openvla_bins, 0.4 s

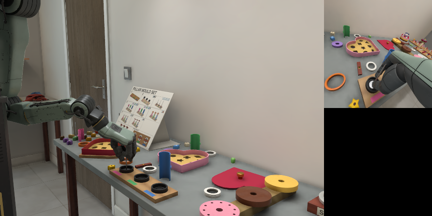R -139 193 1169, 8 90 42, 98 0 -18, 4, tips 19 39 148, 21 71 150, 8 52 87, -13 49 77. Base. Camera 1262, -1 -98 -17

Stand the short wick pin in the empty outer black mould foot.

128 124 127 128 128 128 13 128 128 128 128 128 128 128 128 129 128 128 129 128 128 128
